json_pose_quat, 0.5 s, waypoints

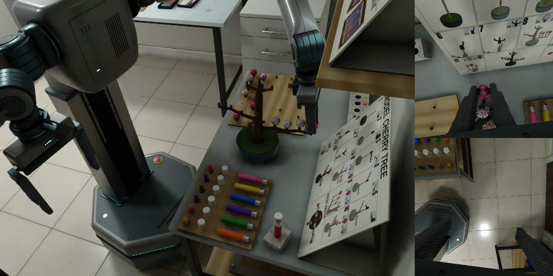R 382 -400 287, 0 0 -100, 0 -100 0, 128. L 737 153 158, 13 6 -99, 22 -98 -3, 25. Camera 950 -577 868, -46 54 -71, 82 55 -11
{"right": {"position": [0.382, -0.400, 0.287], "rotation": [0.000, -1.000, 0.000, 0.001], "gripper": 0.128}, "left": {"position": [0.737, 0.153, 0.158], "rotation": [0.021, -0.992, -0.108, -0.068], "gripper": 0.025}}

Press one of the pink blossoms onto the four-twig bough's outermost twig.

{"right": {"position": [0.382, -0.399, 0.288], "rotation": [0.000, -1.000, 0.000, 0.000]}, "left": {"position": [0.729, 0.152, 0.177], "rotation": [0.025, -0.990, -0.108, -0.090], "gripper": 0.000}}
